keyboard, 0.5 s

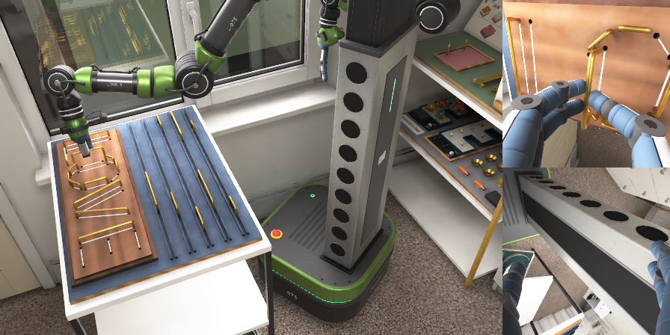R 265 844 1434, 34 71 -61, 72 -62 -32, 126, tips 0 -75 146, 12 74 147, -12 74 147. L -528 866 1079, -11 95 29, 34 31 -89, 1, tips 0 10 145, 12 -8 146, -12 -8 146. Base. Camera 1754, -3 67 75, 100 5 0

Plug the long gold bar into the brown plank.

L> f23 q1 l1 x1
